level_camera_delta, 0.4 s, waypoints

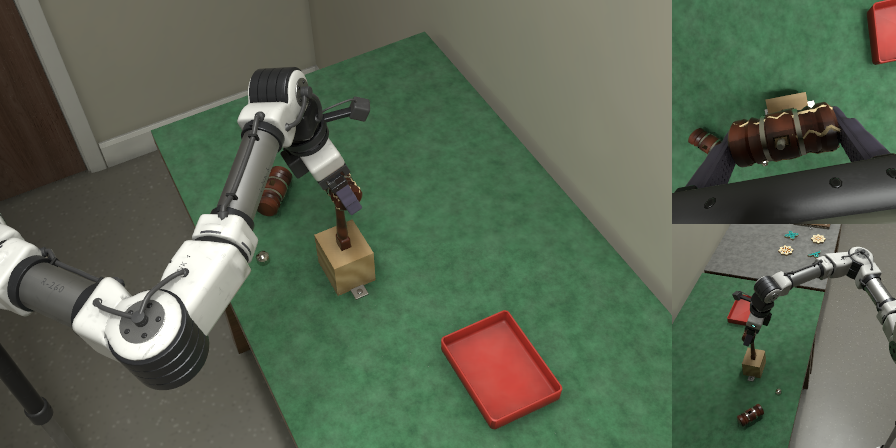R -72 968 877, 27 95 13, 44 0 -90, 91. Camera 1189, -6 77 64, 100 8 0

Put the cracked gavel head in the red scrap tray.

R500485500500500500490
